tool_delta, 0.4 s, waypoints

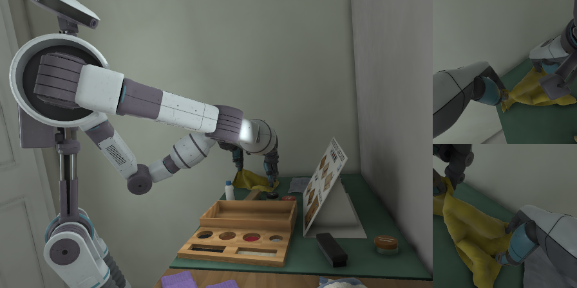R 232 447 1455, 1 100 -1, 34 0 94, 39, tips 21 17 153, 22 99 155, 9 55 93. L 70 363 1476, 5 100 -2, -41 0 -91, 0, tips 22 -63 151, 23 -84 154, 9 -56 79. Base. Camera 475, -2 15 99, 99 13 0

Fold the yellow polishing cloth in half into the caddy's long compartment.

R500500506500500500499t500500500i499499501m499500500 L500500500500500500501t500495498i501506499m500500500 B500500500
